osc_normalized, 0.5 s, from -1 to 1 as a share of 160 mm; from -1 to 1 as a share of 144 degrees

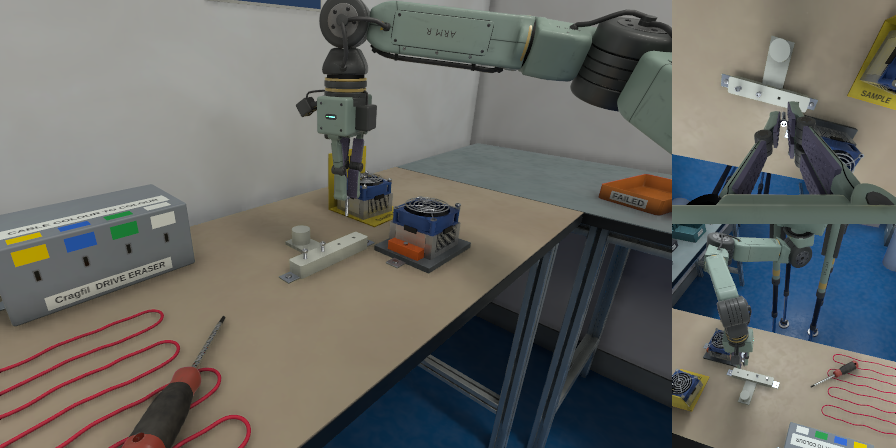R 786 -9 924, 0 0 -100, 34 -94 0, 9. Base. Camera 314 400 1128, 71 -59 -40, -64 -77 1

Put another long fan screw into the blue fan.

[-0.159, -0.300, 0.153, 0.002, 0.000, 0.301, 0.90, 0.000, 0.000, 0.000]
